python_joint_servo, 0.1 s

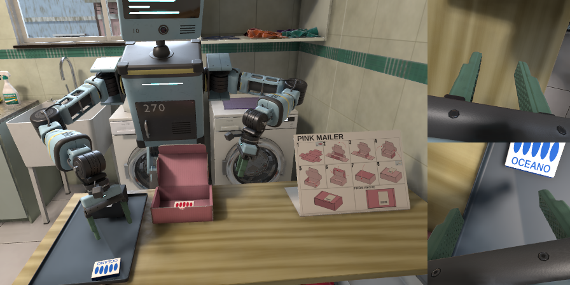R joints 93 31 -88 78 74 -57 15, 618 -135 866, 29 26 -92, 57 -82 -5, 89. L joints 87 74 -81 124 84 -68 -42, 393 293 912, 8 -26 -96, -100 0 -9, 40. Torso joints 460. Base. Camera 1302 138 1440, -91 6 -40, 7 100 -2
right.servo_j([1.627, 0.536, -1.541, 1.366, 1.296, -1.003, 0.264])
right.gripper.move(0.089)
left.servo_j([1.514, 1.284, -1.405, 2.158, 1.465, -1.194, -0.730])
left.gripper.move(0.040)
torso.move(0.460)
base.move(0.000, 0.000, 0.000)

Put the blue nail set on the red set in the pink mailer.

right.servo_j([1.623, 0.455, -1.543, 1.240, 1.166, -1.017, 0.539])
left.servo_j([1.514, 1.285, -1.405, 2.158, 1.466, -1.193, -0.731])
